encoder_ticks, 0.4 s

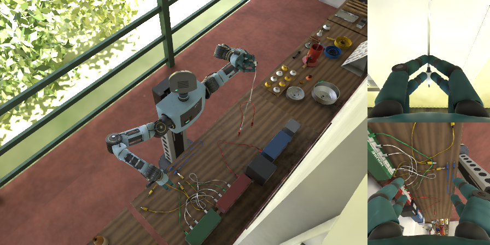R joints 64 117 -52 122 122 -91 -159, 298 -409 1137, 5 26 -96, -98 17 0, 88, tips 19 -52 131, 19 52 131, -19 52 131, -19 -52 131. L joints 136 67 -51 128 69 -92 -36, 332 253 1584, 99 0 15, 0 100 0, 0, tips 19 3 131, 19 -7 132, -19 -10 130, -19 11 130. Torso joints 758. Base. Camera 780 -662 2594, -40 35 -85, 71 70 -5
2780,3376,1458,3432,3436,1013,235,88,19,-52,131,19,52,131,-19,52,131,-19,-52,131,3598,2814,1464,3499,2830,1000,1633,0,19,3,131,19,-7,132,-19,-10,130,-19,11,130,758,0,0,2048

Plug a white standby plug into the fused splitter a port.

2780,3376,1457,3432,3436,1013,235,88,19,-53,131,19,52,131,-19,53,131,-19,-52,131,3598,2814,1464,3499,2830,1000,1633,0,19,-17,119,19,23,113,-19,16,116,-19,-16,115,758,0,0,2048
